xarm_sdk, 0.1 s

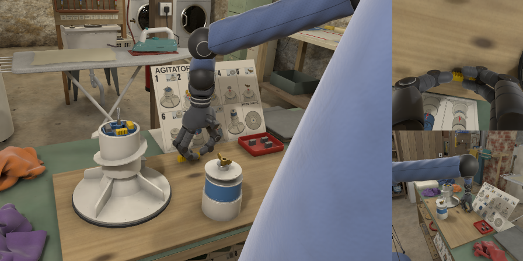R 753 -385 33, 1 0 -100, 11 99 0, 17, tips 0 -21 158, 15 17 159, -15 20 160. Camera 64 217 576, 68 -58 -44, -63 -77 5
arm.set_servo_cartesian([753.4, -385.1, 32.5, -179.8, 0.4, 173.5])
arm.set_gripper_position(94)
arm.move_thumb(0.0, -21.0, 158.4)
arm.move_index(15.2, 16.7, 159.0)
arm.move_middle(-15.2, 19.9, 160.1)

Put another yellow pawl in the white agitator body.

arm.set_servo_cartesian([753.5, -382.1, 61.7, -179.9, 0.3, 176.0])
arm.set_gripper_position(10)
arm.move_thumb(0.0, -17.5, 156.9)
arm.move_index(15.2, 15.9, 158.7)
arm.move_middle(-15.2, 16.3, 158.4)
